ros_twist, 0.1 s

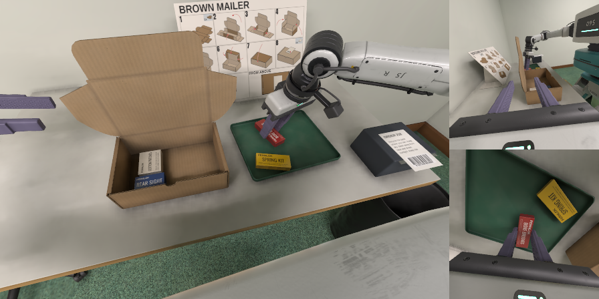R 483 -260 824, 25 7 -97, -26 97 0, 36. L 521 253 982, -5 -98 -17, -100 5 0, 56. Base. Head -16 52. Camera 142 -21 1233, 59 -17 -79, -27 -96 0

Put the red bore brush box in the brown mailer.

right_twist: {linear: {x: 0.000, y: 0.000, z: 0.015}, angular: {x: 0.00, y: 0.00, z: 0.00}}
right_gripper: {position: 0.033}
left_twist: {linear: {x: 0.000, y: 0.000, z: 0.000}, angular: {x: 0.00, y: 0.00, z: 0.00}}
left_gripper: {position: 0.056}
cmd_vel: {linear: {x: 0.000, y: 0.000}, angular: {z: 0.00}}
head: {pan: 0.00, tilt: 0.00}
